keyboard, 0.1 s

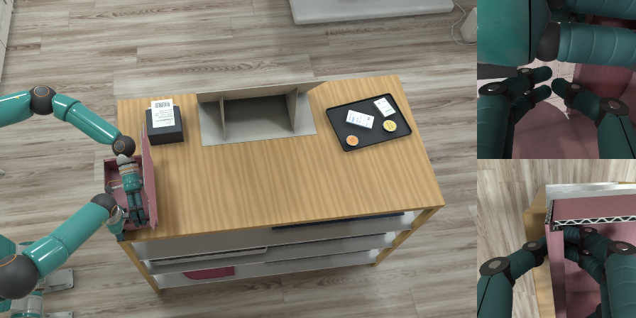R -354 1356 473, 0 100 9, -14 -8 99, 5, tips 0 -10 144, 12 12 144, -12 12 145. L -287 1291 473, 24 40 -88, -11 91 39, 0, tips 0 3 141, 12 -13 147, -12 -13 147. Base. Camera 2203, 1 88 47, 100 -1 0

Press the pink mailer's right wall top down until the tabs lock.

R> x5 L> z42 thumb 0 1 0
